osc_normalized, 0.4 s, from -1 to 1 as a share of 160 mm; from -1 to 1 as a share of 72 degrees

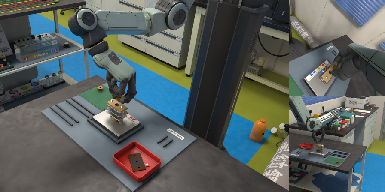R 577 21 136, 0 -1 -100, -35 94 -1, 15, tips 20 38 148, 31 71 150, 8 73 149, -14 52 67. Base. Camera 1066 585 641, -61 -57 -56, -71 70 8

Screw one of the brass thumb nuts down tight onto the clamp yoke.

[0.008, 0.070, -0.061, 0.004, 0.001, 0.023, 1.00, 0.000, 0.000, 0.000, 0.000, 0.000, 0.000, 0.000, 0.000, 0.000, 0.000, 0.000, 0.000, 0.000, 0.000, 0.000]
